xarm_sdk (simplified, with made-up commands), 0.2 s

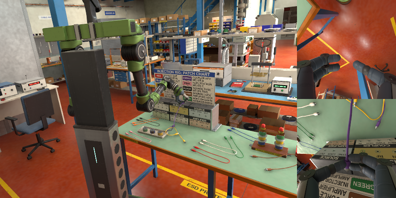R 482 -448 230, 14 -37 -92, 40 87 -29, 4, tips 0 -9 125, 12 12 130, -12 12 131. L 372 319 110, 25 12 -96, -43 90 1, 26, tips 0 22 129, 12 -21 131, -12 -21 131. Base. Camera -1085 -720 838, 89 33 -33, 32 -94 -9
right.set_servo_cartesian([482.4, -448.4, 229.6, -162.7, 15.7, 160.0])
right.set_gripper_position(25)
right.move_thumb(0.0, -8.9, 125.4)
right.move_index(11.5, 11.8, 130.1)
right.move_middle(-11.5, 12.0, 130.8)
left.set_servo_cartesian([372.1, 319.5, 110.4, 179.7, 15.9, -154.9])
left.set_gripper_position(177)
left.move_thumb(0.0, 22.4, 129.3)
left.move_index(11.5, -20.9, 131.0)
left.move_middle(-11.5, -20.9, 131.0)
base.move(0.0, 0.0, 0.0)

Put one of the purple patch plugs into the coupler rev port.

right.set_servo_cartesian([469.4, -453.4, 301.8, -155.0, 15.8, 157.6])
right.set_gripper_position(0)
right.move_thumb(0.0, 7.9, 113.1)
right.move_index(11.5, -4.5, 119.6)
right.move_middle(-11.5, -6.6, 119.2)
left.set_servo_cartesian([372.1, 319.3, 110.4, 179.7, 15.9, -154.9])
left.move_thumb(0.0, 21.8, 129.4)
left.move_index(11.5, -21.0, 131.1)
left.move_middle(-11.5, -21.0, 131.1)
base.move(0.0, 0.1, 0.0)
